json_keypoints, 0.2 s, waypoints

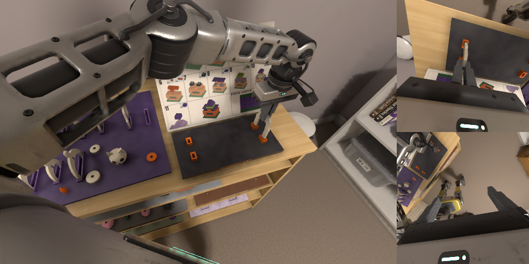R 316 -250 553, 0 0 -100, 0 -100 0, 110. L 519 -72 106, 0 -1 -100, -55 84 -1, 5. Base. Head 17 53. Camera 111 21 506, 58 17 -80, 29 -96 0
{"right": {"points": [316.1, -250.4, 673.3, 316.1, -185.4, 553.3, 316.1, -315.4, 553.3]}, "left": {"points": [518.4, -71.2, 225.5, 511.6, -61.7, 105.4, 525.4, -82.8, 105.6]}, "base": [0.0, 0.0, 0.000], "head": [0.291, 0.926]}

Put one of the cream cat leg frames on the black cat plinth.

{"right": {"points": [316.1, -250.6, 673.3, 316.1, -185.5, 553.3, 316.1, -315.5, 553.3]}, "left": {"points": [519.3, -71.1, 216.5, 514.0, -63.6, 96.4, 525.0, -80.3, 96.6]}, "base": [-0.2, 0.0, 0.000]}
